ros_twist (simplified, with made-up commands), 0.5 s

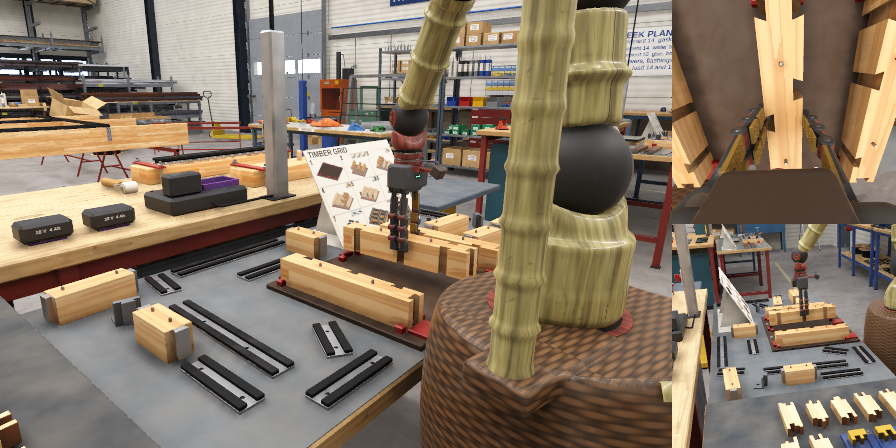R 491 -157 98, -3 0 -100, 22 -98 0, 49. Base. Camera -278 592 436, 78 -56 -27, -58 -82 0

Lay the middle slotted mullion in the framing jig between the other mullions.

twist: {linear: {x: -0.001, y: 0.002, z: -0.009}, angular: {x: 0.00, y: 0.00, z: 0.00}}
gripper: {position: 0.037}
cmd_vel: {linear: {x: 0.000, y: 0.000}, angular: {z: 0.000}}
